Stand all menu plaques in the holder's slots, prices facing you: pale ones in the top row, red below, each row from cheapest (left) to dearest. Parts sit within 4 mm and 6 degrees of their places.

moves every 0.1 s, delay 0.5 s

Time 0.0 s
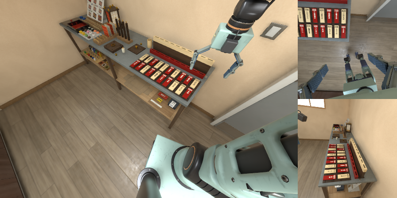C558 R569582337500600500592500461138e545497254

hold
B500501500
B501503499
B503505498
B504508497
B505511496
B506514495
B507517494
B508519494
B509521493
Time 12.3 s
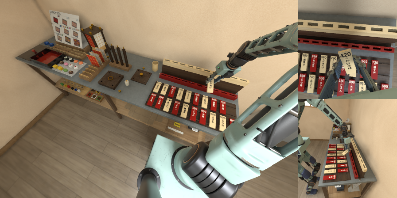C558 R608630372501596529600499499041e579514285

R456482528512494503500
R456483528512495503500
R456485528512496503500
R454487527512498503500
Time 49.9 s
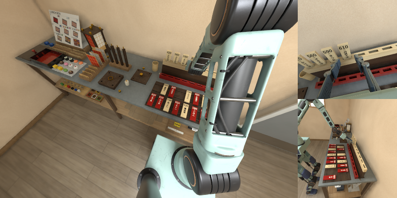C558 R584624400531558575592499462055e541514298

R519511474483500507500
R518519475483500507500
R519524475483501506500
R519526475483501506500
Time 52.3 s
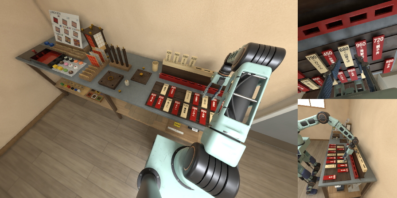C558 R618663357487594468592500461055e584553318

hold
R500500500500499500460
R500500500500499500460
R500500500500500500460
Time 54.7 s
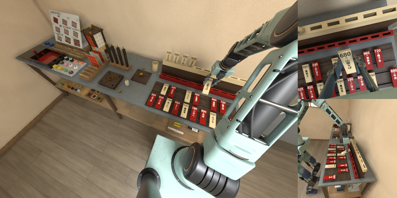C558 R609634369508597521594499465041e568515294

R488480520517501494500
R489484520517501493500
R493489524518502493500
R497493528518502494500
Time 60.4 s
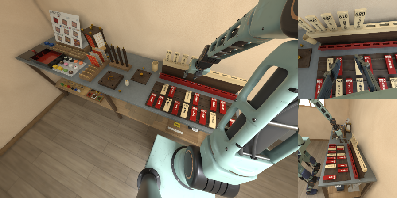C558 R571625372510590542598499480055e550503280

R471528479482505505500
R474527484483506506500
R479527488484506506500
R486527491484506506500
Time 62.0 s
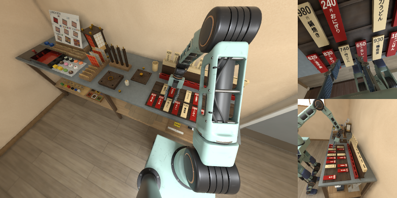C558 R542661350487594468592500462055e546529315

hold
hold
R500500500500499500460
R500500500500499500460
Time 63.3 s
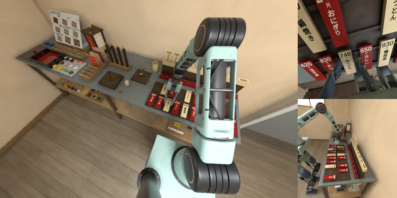C558 R541671350487594468593500462041e546535320

R523467510516501493500
R530467514517501492500
R535468518517501492500
R537468521516501492500
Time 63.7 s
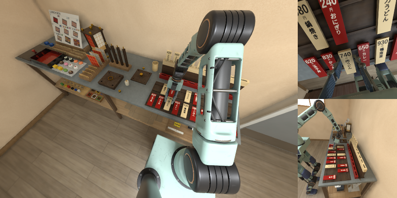C558 R542664350488595471593500462041e545529315

R539468522516502492500
R540469523517502492500
R540470523517501492500
R540470523517501492500
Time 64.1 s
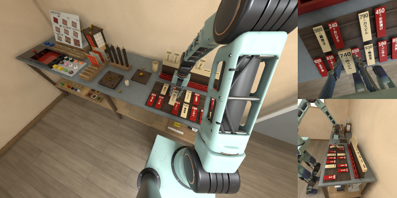C558 R551649355498600495592500461041e544514300

R540471523517502492500
R540472523517502492500
R540474523517501492500
R540476521517501492500
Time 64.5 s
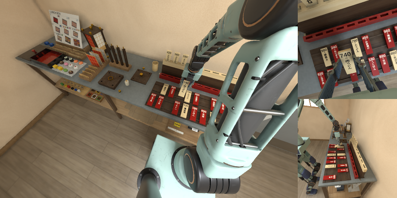C558 R570633365511597523591499459041e545506286

R538480519518501492500
R536484517518500491500
R534489519517499491500
R530492522517498492500
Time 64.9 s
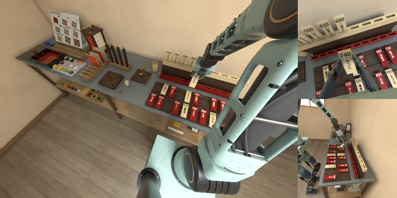C558 R588620375523586546590499456041e548504281

R525497524517498493500
R519501525517498493500
R515505527516498493500
R513508527514498494500
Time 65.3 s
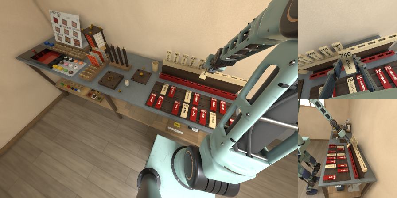C558 R603613382532570564590500456041e551504281

R508509518508499497500
R502508506
R499505500
R499505499
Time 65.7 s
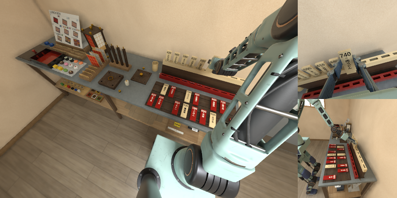C558 R614611393537548580591500458041e558510290

R500504500
R500502500
hold
hold
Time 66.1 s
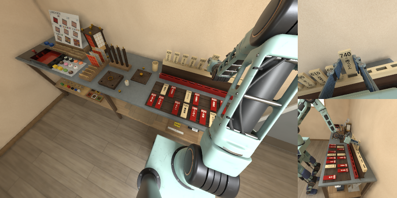C558 R618614400538535586592500460041e563518300

R499504499500501499500
R499508499500502498500
R499513500
R500518500
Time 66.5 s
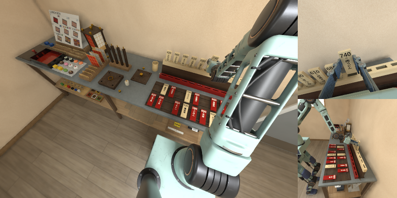C558 R618616400537535586592500460041e563518301

R500520500
R500519500
R500512499
hold
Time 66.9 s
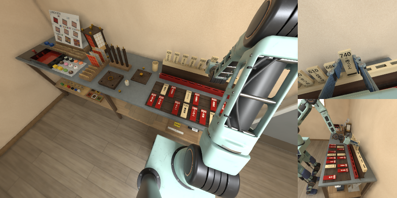C558 R617619400540534585591499458041e562520303

hold
hold
R500502500499500500514
hold
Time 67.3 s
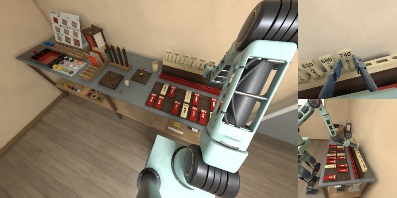C558 R617626400540534585591499458041e564525307

hold
hold
R500499500
hold
hold
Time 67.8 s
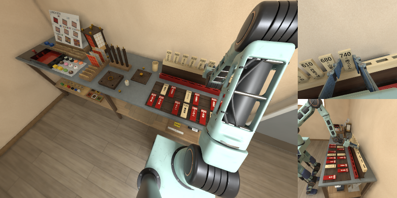C558 R617627400540534585591499458048e564525308

hold
hold
R495498489496500502500
R491497478491500504500
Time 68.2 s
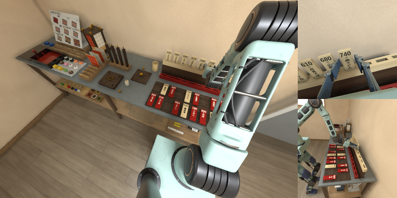C558 R617626400540534585591498458055e564525308

R489495475487501506500
R489496478484502507500
R487496481483502507500
R486496482483502508500
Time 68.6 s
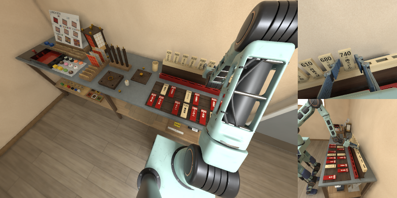C558 R617627399539535585591498458055e563523306

R487496486483501508500
R487496489483501508500
R487497489484501508500
R485500489484501508500
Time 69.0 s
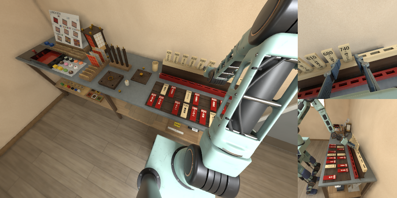C558 R612625389537555575590498457055e558513294

R486505488483500508500
R486511489483499508500
R486518488484499508500
R485524488484499508500
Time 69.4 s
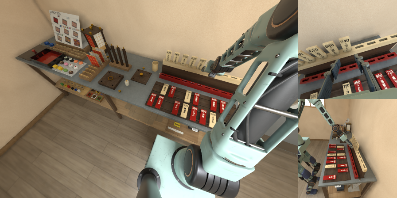C558 R606623383530576558590498456055e556508287

R486526489484499508500
R486527489484499508500
R486527489484498508500
R486527489484498508500
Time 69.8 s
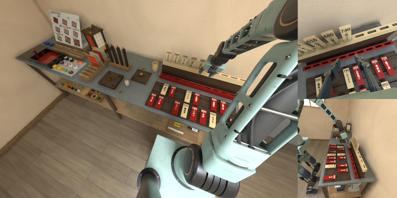C558 R601625379521589540590498456055e558508288

R487528491484498507500
R488528493484499507500
R491528496484499508500
R494528497484499508500
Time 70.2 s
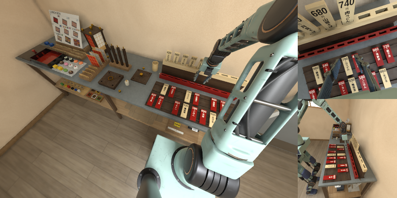C558 R594636374510598517591498458055e562515296

R497527499485499507500
R498524500487499505500
R499515500493500503500
hold
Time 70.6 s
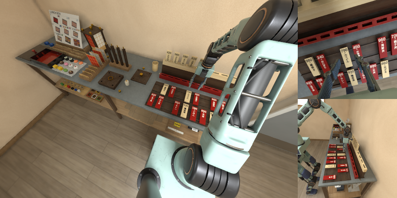C558 R588648370498600492592499461055e566527308

hold
hold
R499510500
R498519500
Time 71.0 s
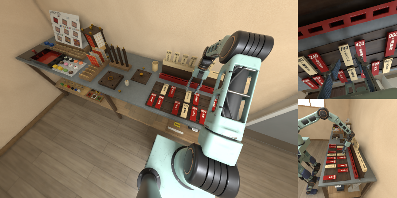C558 R586659369488594469593500462055e571546321

R498523500
R499521501
R500513500
hold
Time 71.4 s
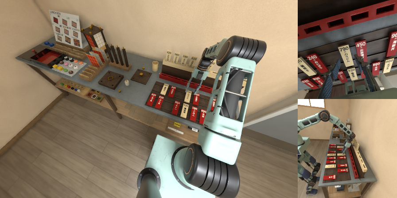C558 R586661369487594468592500462055e571548322

R500500500
hold
R500500500500500500460
R500500500500500500460
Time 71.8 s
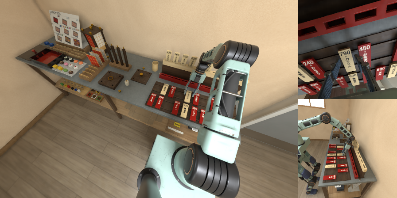C558 R586670369487594468592500462055e572554324

R500500500500500500460
R500500500500500500460
R500500500500500500490
R500500500500500500490
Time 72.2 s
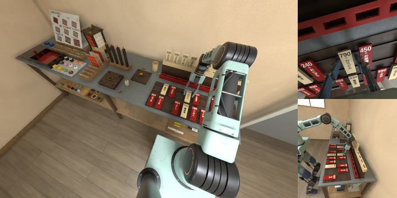C558 R586671369487594468592500462055e572554324

R500497500500500500490
R500482501501500499500
R501467501504500498500
R504462500510500496500
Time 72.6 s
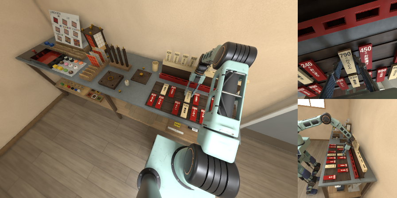C558 R586671369487594468592500462041e572554324

R509465500515501494500
R514466502516502493500
R517467503516503492500
R520468504517503492500
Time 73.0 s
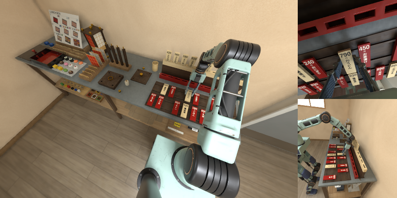C558 R586665369488595470592500462041e571551323

R522468505517504492500
R523468506516504492500
R522469506516504492500
R522470506516504491500
